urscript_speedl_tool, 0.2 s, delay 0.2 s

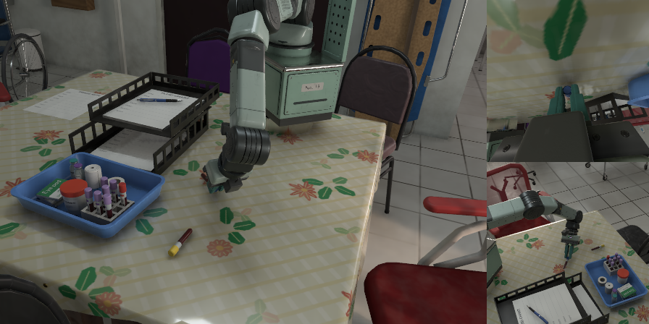R -41 537 812, -30 79 54, -88 -1 -47, 13. Camera 1316, 2 50 87, 100 -5 0

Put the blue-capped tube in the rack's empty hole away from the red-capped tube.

speedl(in_tool([-0.056, 0.057, -0.085, -0.03, 0.55, 0.41]), a=5)
rq_move(255)
